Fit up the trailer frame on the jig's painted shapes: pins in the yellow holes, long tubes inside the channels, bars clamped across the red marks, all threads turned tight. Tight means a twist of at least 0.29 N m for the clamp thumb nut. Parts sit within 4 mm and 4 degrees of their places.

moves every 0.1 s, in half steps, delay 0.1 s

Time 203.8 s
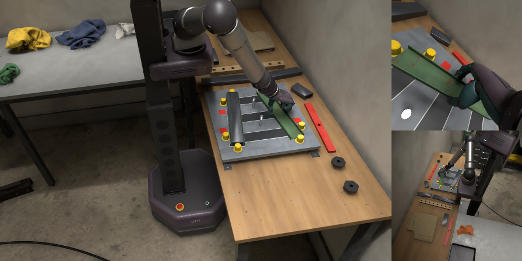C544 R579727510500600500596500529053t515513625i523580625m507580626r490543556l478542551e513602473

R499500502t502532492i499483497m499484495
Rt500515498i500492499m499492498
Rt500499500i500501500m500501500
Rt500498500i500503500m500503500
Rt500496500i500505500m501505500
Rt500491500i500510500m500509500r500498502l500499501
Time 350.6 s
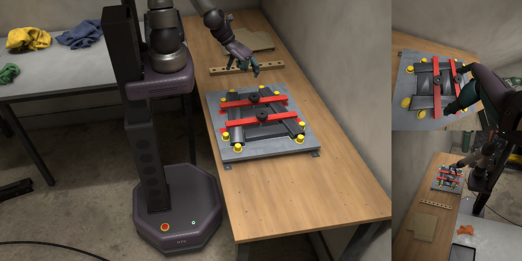C544 R539681520500600501590500457096t515488623i524602625m506606626r490540566l479539559e462559548

hold
hold
hold
hold
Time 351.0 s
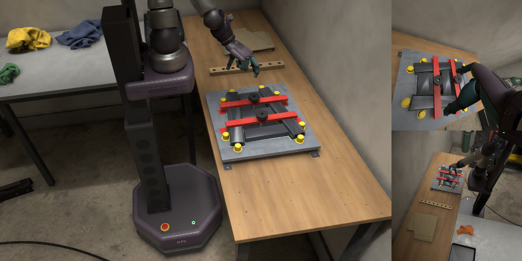C544 R539681521500600501590500457096t515488623i524602625m506606626r490540566l479539559e462559548

hold
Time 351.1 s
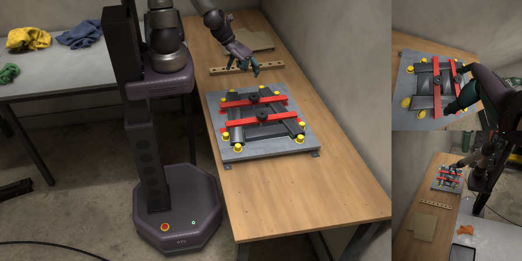C544 R539681521500600501590500457096t515488623i524602625m506606626r490540566l479539559e462559548

hold
hold
hold
hold
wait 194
done
